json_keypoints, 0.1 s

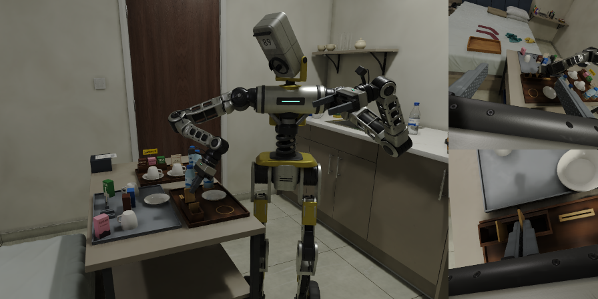R 350 -389 101, 28 -50 -82, -87 -49 -1, 3. L 426 84 446, 24 -93 -29, -96 -27 7, 110. Base. Camera 1488 -104 587, -96 -13 -26, -13 99 -1
{"right": {"points": [315.5, -329.6, 199.7, 359.4, -383.9, 101.5, 339.6, -395.0, 101.3]}, "left": {"points": [397.6, 195.2, 480.7, 363.8, 66.5, 450.4, 488.6, 101.6, 440.7]}, "base": [0.0, 0.0, 0.000]}

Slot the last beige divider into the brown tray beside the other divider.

{"right": {"points": [317.7, -329.3, 198.7, 360.5, -384.2, 100.4, 343.0, -394.0, 100.3]}, "left": {"points": [397.6, 195.0, 480.8, 363.8, 66.3, 450.6, 488.5, 101.4, 440.9]}}
